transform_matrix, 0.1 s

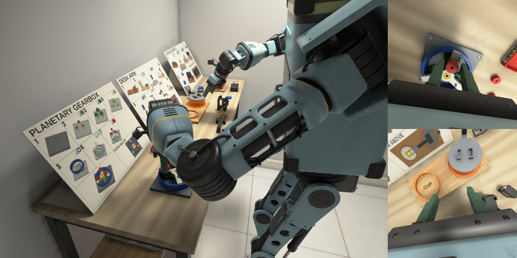R 407 -395 123, 46 -16 -87, -34 -94 -1, 60. L 428 163 60, -1 -1 -100, 14 -99 1, 34. Base. Camera 160 769 576, 23 -84 -49, -96 -27 0
right matrix: 0.819 -0.336 0.465 0.407 -0.296 -0.942 -0.159 -0.395 0.491 -0.007 -0.871 0.123; gripper: 0.060
left matrix: 0.990 0.143 -0.014 0.428 0.142 -0.990 -0.009 0.163 -0.015 0.007 -1.000 0.060; gripper: 0.034
base: 0.000 0.000 0.000

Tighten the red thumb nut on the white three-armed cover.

right matrix: 0.819 -0.337 0.464 0.407 -0.297 -0.942 -0.159 -0.395 0.491 -0.007 -0.871 0.123
left matrix: 0.807 0.591 -0.013 0.427 0.590 -0.807 -0.007 0.163 -0.014 -0.002 -1.000 0.059
